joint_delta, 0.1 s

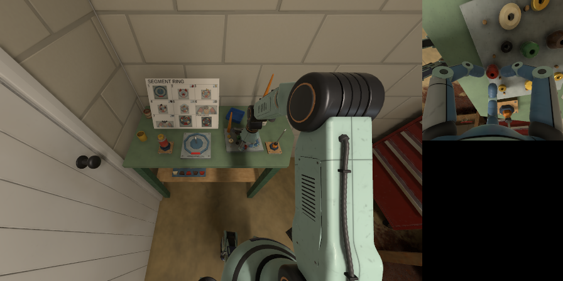R joints -11 41 96 -2 37 45, 507 107 41, 0 0 -100, 84 -54 0, 32, tips 0 -24 133, 21 12 133, -21 12 132. Torso joints 292. Base. Camera 43 223 713, 57 10 -82, 18 -98 0

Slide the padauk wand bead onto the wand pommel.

R500514501499484500501t500500500i500500500m500500500
